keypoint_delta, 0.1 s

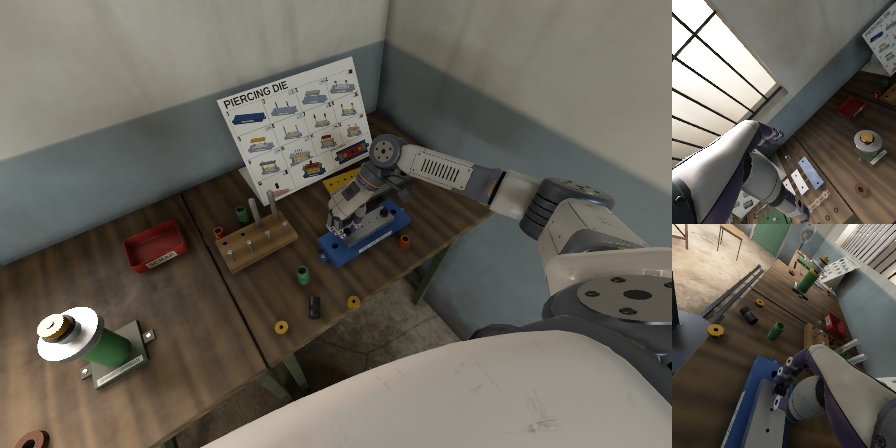R 28 597 426, 1 100 -4, -91 -1 -42, 14, tips 15 31 124, 24 59 126, 7 60 125, -10 43 56, -22 42 51. L -595 134 -3, 0 100 0, 41 0 -91, 96, tips 15 12 123, 21 -106 124, 4 -106 125, -13 -107 122, -28 -104 102. Base. Head -24 53. Camera 1513, 0 80 60, 100 0 0

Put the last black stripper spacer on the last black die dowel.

R500507500488500494512500506t501510498i499495498m500496498r500500500l501500500 L500500500
